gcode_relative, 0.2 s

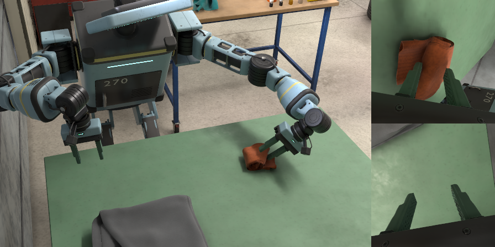R 574 -216 174, 2 11 -99, -15 -98 -11, 58. L 581 381 48, -24 -71 -66, -22 -62 75, 37. Base. Camera 1702 -267 1091, -77 24 -59, 30 95 0

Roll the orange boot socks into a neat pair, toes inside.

T2 G91 G1 X1.4 Y4.7 Z2.5 A2.6 B-0.9 C0.0 S40.8
